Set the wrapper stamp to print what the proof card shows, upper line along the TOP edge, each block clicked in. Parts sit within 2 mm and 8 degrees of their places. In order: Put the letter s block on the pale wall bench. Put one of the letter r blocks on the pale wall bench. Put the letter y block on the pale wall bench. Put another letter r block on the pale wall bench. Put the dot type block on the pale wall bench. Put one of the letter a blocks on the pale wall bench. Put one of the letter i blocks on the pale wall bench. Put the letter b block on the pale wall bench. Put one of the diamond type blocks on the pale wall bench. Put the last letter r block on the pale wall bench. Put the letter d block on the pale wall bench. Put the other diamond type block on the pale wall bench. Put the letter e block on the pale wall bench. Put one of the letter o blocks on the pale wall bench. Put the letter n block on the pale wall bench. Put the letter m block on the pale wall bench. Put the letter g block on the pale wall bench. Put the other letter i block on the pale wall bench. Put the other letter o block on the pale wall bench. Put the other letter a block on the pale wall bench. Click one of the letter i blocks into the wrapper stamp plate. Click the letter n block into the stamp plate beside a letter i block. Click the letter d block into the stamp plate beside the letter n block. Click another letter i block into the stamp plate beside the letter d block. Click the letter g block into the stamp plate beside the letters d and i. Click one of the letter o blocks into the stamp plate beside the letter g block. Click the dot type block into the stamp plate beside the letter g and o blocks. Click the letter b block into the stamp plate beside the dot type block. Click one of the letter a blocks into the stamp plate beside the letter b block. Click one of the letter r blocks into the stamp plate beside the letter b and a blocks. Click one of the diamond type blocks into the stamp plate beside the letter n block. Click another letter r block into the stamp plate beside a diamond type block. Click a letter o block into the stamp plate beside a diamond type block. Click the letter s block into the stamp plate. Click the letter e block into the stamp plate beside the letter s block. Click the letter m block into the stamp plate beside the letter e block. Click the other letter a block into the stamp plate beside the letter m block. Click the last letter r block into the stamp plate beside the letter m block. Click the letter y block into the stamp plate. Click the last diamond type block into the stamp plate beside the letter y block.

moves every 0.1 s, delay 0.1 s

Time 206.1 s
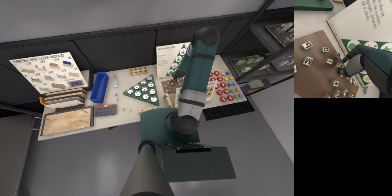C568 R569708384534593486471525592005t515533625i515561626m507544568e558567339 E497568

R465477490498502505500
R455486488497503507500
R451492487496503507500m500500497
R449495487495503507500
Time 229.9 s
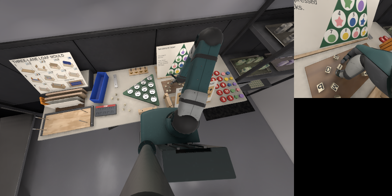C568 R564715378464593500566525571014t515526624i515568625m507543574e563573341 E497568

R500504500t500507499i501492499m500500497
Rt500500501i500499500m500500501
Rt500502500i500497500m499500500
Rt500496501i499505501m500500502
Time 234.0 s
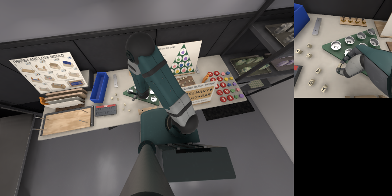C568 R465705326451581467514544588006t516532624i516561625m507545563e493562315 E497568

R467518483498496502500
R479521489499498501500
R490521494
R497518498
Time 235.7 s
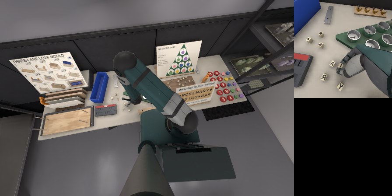C568 R457718321451580464511546588009t516530624i516562625m507545563e481576315 E497568

Rt500493500i500508500m500500502
Rt500493500i500508500m500499506
Ri499508500m499500507
Ri499508501m499500506
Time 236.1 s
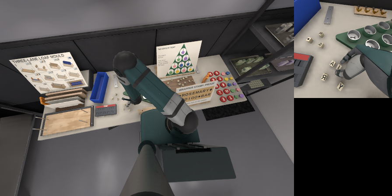C568 R457718321451580464511546588017t516523624i516567624m507544568e481576315 E497568

Ri498508501m500500506
Rm500500502
R500495500i498509501m500500502
R500485500m500500502
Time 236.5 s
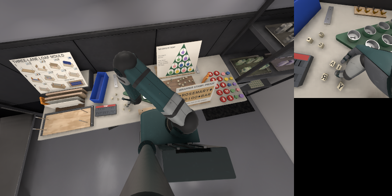C568 R457717321451580464511546588020t516523624i515572625m506544572e481575314 E497568

R505475503i499504501m500500502
R514468508501501500500i500497500
R526470515502503499500i501495500
R537479522503504498500
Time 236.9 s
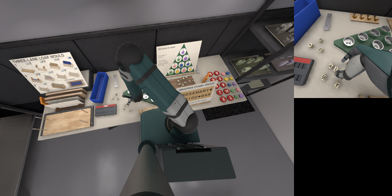C568 R465704326451581468514544589021t516522624i515573626m506544574e490563314 E497568

R543487526504505498500
R545492527504506498500
R546495527504506497500
R548497528504507497500
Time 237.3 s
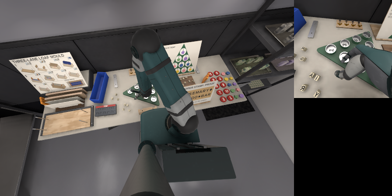C568 R481701337452584476522538590020t516522624i515572626m506544574e504559322 E497568

R548498529504507497500
R548498529504507496500
R549498528504507496500
R549498528503506495500
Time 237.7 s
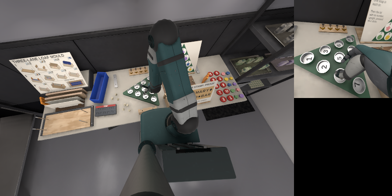C568 R501700349454588486533532589020t516522624i515572626m506544574e519558330 E497568

R549498529503506495500
R549499529503506495500
R549499529503505495500
R549499529502504495500
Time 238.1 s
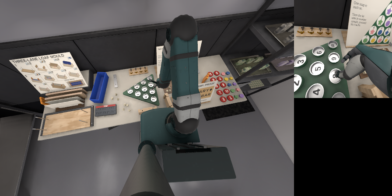C568 R524699363460592494544525586020t516522624i515572626m506544574e534557333 E497568

R549499528502504494500
R549500528502503494500
R548501528502502494500
R548502528501502494500
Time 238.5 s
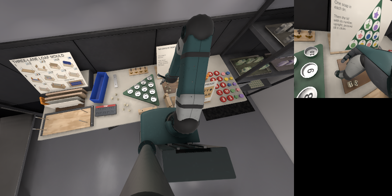C568 R541699374467594497548520585020t516522624i515572626m506544574e547558335 E497568

R546503526501501494500
R541506523501501495500
R534508519501500496500
R526510513501500497500
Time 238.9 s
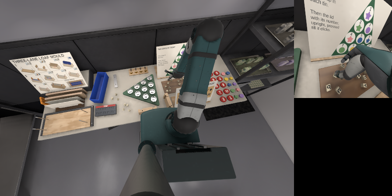C568 R558702385473596498551515585020t516522624i515572626m506544574e556563337 E497568

R518511509501500498500
R511511505500500498500
R506510502
R503509501
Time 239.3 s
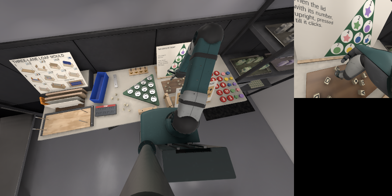C568 R563707388476597498551514585020t516522624i515572626m506544574e559567339 E497568

R502506501
hold
hold
hold
hold
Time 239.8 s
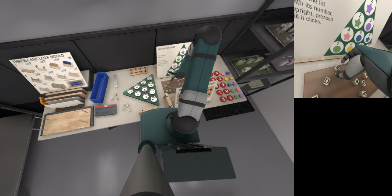C568 R564708388476597499551514585020t516522624i515572626m506544574e560569340 E497568

hold
R499507499t500504500i500494500
R499514499
R500515500
R500512501t500501500
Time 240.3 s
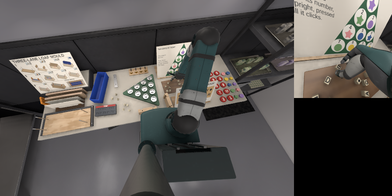C568 R564713388476597499551514585014t516526624i515566626m506544574e560573342 E497568

R500509499t499503500i500495499m500500499
R500506500i500499500m500500501
R500503500i500497499m500499500
R500501500t500501500i500502500m500500501
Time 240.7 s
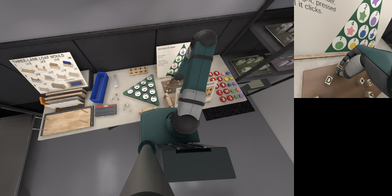C568 R563716388476597499551514585010t515528624i516564625m506543574e560575343 E497568

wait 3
Rt500504500i500496500
R500500500
Rt500504500i500496500
Rt500504500i500496500
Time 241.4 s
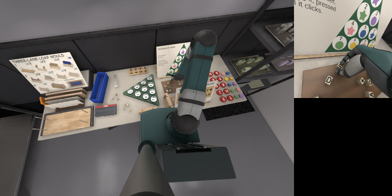C568 R564716388476597499551514585006t515532624i516561625m506544575e560575343 E497568

Rt500504500i500496500
Rt500504500i500495500
Rt500502499i500497499m500500499
R500500500500500500500t501506498i501494498m500500497
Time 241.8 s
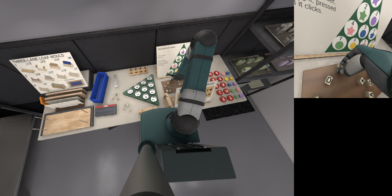C568 R564716388476597499551514585003t515533625i516559626m506544575e560575343 E497568

Rt501510496i502491496
Rt501510497m500500497
R500494500t501510497i502490497m500500497
R500484500i501490497m500500497
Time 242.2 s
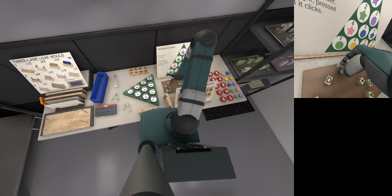C568 R564714388476597499551514585002t515535624i516559625m506544570e560575343 E497568

R494476497500501502500m500500497
R483471492499504505500m500500497
R471474487497507508500
R461483482495509511500m500500497
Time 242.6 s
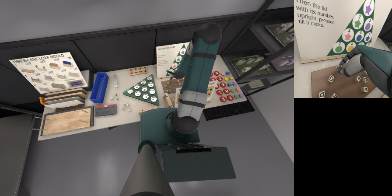C568 R556704385469595499555519582002t515534624i516559625m507544567e556564338 E497568

R456491479494511512500
R455496477493512512500m500500497
R455498476492513511500
R454498476491513510500
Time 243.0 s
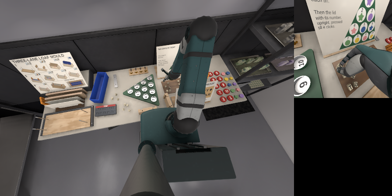C568 R537701374453588497564536568002t515534624i516559625m507544564e545559335 E497568

R453498475490513509500m500501498
R453498475489513508500
R452499474488513506500
R452499474488513505500
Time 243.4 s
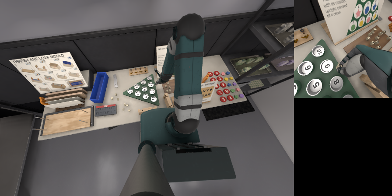C568 R515700362441581493571555544002t515535624i516559625m507545563e532556332 E497568

R451499474488513503500
R450499474488512501500
R450499474488512499500
R450499475487512496500
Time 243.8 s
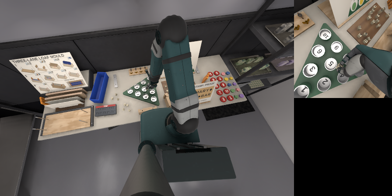C568 R494699350440579491577561519002t515535624i516559625m507545563e517555326 E497568

R450499476488511494500
R450499477489511492500
R451499479490512490500
R453500481492511488500
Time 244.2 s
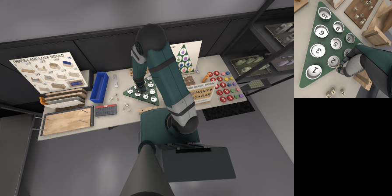C568 R475699340447584488585553498002t515535624i516559625m507545563e500557318 E497568

R454502485494511487500
R456504489495511486500
R457507492496510486500
R458511496497509486500
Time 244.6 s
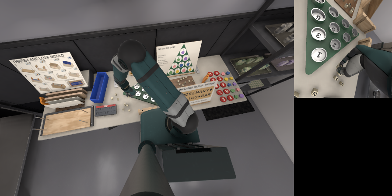C568 R456701334465593489592533480002t515535624i516559625m507545563e485568313 E497568

R465517500498508487500
R476523503499505491500
R486525504499503495500
R495522503
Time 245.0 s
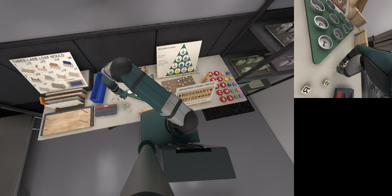C568 R445710333479597490594518471002t515535624i516559625m507545563e475586313 E497568

R500517502
R501513501
R501509501
R501507500
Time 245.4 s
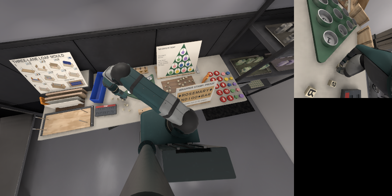C568 R444716334479597490594518470002t515535624i516559625m507545563e474591314 E497568

R500505500
hold
hold
hold
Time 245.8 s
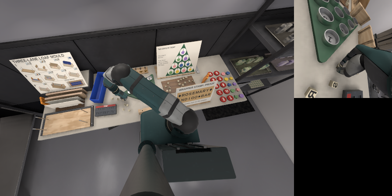C568 R444718334478597490594518471002t515534624i516559625m507545563e474592314 E497568

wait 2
Rt501505499i501495499
Rt499500500i500499500
Rt500498500i500502500
Rt500496500i499504500
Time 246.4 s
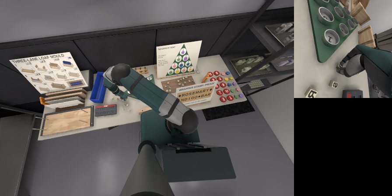C568 R444718334478597490594518471005t515533624i516560626m507545563e474592314 E497568

Rt501490500i500512500m500500502
Rt500489500m500497504
Rt500493500i500508500m500499505
Rm500500506
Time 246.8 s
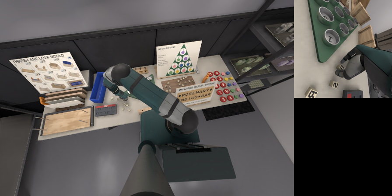C568 R444718334478597490594518471020t515523624i515571626m507543567e474592314 E497568

Rm500500506
Rm499500506
R500494500
R500483500
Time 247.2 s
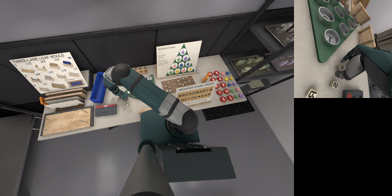C568 R444717334478597490594518471020t515522624i515572626m506543573e474591314 E497568

R507474499501502500500m500500501
R520469497501505499500
R535473499501508499500
R547484503502512498500
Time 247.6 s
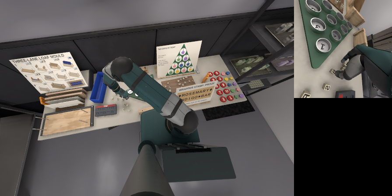C568 R453705334478597493592518464020t515522624i515572626m506543574e480577314 E497568

R553493508502515498500
R554497511501516498500
R552498514501516499500
R551498516501517499500
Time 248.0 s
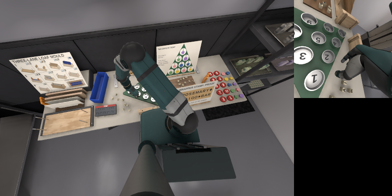C568 R476703340479598501581518444020t515522624i515572626m506543574e492569321 E497568

R551499517501517499500
R550500518501517499500
R548499519501517499500
R548499520500517499500
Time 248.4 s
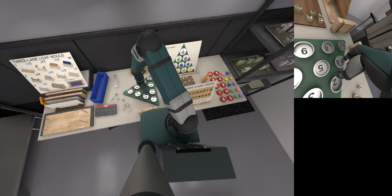C568 R499703349480598507564519425020t515522624i515572626m506543574e507566331 E497568

R548499521501517500500
R547499522501517500500
R546499523501516500500
R546499523501516500500
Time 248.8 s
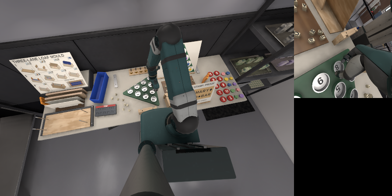C568 R521702359482597513543520412020t515522624i515572626m506543574e525566338 E497568

R546499523500515500500
R546499524501514500500
R546498524501513501500
R546498524501512501500
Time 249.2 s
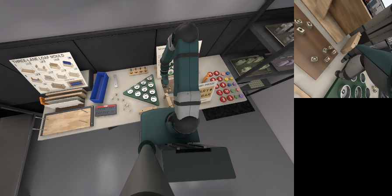C568 R543701370484597517523520405020t515522624i515572626m506543574e542568342 E497568

R547499524501511501500
R547499524501510501500
R547499524501510501500
R547499524502509501500
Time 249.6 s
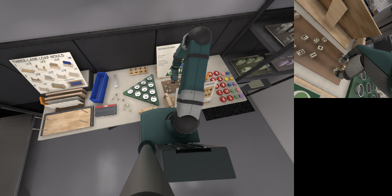C568 R565701381485597520507521403020t515522624i515572626m506543574e557574344 E497568

R548500523502508501500
R549501522502507501500
R547503520502506501500
R544505517502505501500
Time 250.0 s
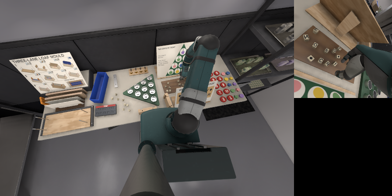C568 R589702391486596524495524403020t515522624i515572626m506543574e570584344 E497568

R537506514502504501500
R528508510
R519509507501502500500
R512510504
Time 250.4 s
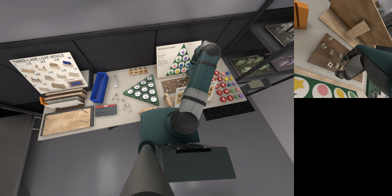C568 R601705395485596526491525404020t515522624i515572626m506543574e577594344 E497568

R506510502
R503509501501500500500
R501506501
hold
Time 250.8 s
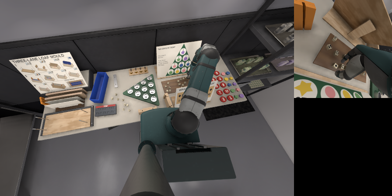C568 R602708396485595527491526404020t515522624i515572626m506543574e578598345 E497568

hold
hold
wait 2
R500507500500502499500t500504500i500495500
R500513500500503499500
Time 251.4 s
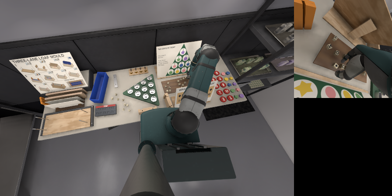C568 R602709396486595527491526404020t515523624i515572626m506543574e578599345 E497568

R500514500t500504500i500495500
R500512500t500501500
R499509500t500505499i500494498m500500499
R500506500t500501500i500497499m500500501
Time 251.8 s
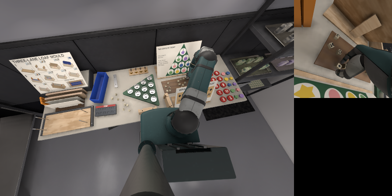C568 R602715396487595527489526404013t515526624i516567626m506543574e578603345 E497568

R500504500t500504499i500495499m500500499
Rt501506499i501493499m500500497
Rt500498501i500503501m500500501
Rt499498501i499504501
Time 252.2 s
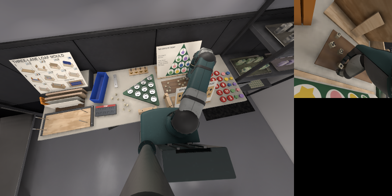C568 R602716396487595527489526404005t516531623i516560624m506543572e579604345 E497568

Rt500496501i499506501m500500502
Rt500499500i499502500
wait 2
Rt500505500i500496500
hold
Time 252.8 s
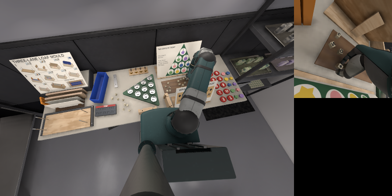C568 R602716396487595527489526404010t515529624i515565625m506543574e579604345 E497568

Ri500496500
Rt500504500i501496500
Rt500504500i501496500
Rt500502500i500499500
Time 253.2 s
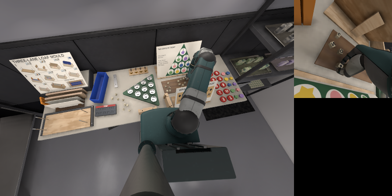C568 R602716396487595527489526404004t515533625i516561626m506543574e579604345 E497568

Rt500503499i500497499
Rt501507498i501493498m500500498
R500498500t501509497i502490497m500500497
R500489500m500500497
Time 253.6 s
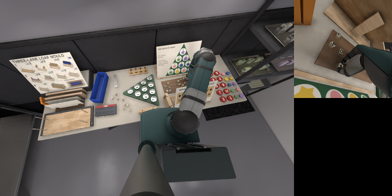C568 R602716396487595527489526404002t516535624i516560625m506543572e579604345 E497568

R498479499500500500500t500510497i501490497m500500497
R488472494500498500500m500500497
R476470490500495501500t501509497m500500497
R464477484501492501500m500500497
